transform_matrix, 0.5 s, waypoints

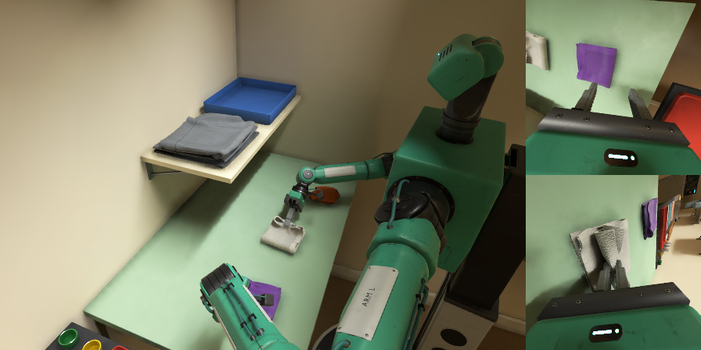R 492 -67 45, -7 82 -57, -5 57 82, 9. L 386 404 160, 7 -37 -93, -16 91 -38, 60. Base. Camera 63 836 953, 43 -71 -56, -85 -53 2
right matrix: -0.996 -0.053 -0.073 0.492 -0.091 0.566 0.819 -0.067 -0.002 0.823 -0.568 0.045; gripper: 0.009
left matrix: -0.984 -0.163 0.068 0.386 -0.176 0.912 -0.371 0.404 -0.001 -0.377 -0.926 0.160; gripper: 0.060
base: 0.000 0.000 0.000

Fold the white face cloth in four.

right matrix: -0.996 -0.053 -0.074 0.491 -0.091 0.566 0.819 -0.068 -0.001 0.823 -0.569 0.046; gripper: 0.034
